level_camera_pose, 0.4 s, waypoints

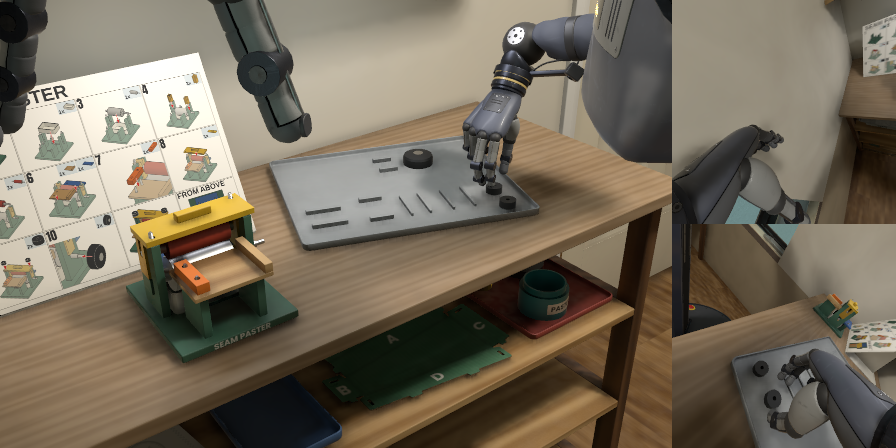R 250 575 1202, 0 100 -1, -63 -1 -78, 43, tips 15 18 125, 24 76 125, 7 76 126, -10 41 66, -22 39 60. L -82 105 286, 0 100 0, 99 0 -12, 96, tips 15 12 123, 21 -106 124, 4 -106 125, -13 -107 122, -28 -104 102. Base. Camera 619, -2 48 88, 100 4 0
R562644550500600499437499422043t500500500i500500500m500500500r500500500l500500500 L480526322500600500599500488096t500500500i500500500m500500500r500500500l500500500 B500500500

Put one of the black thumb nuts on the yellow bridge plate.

R562649551500600499438500422043l500500499
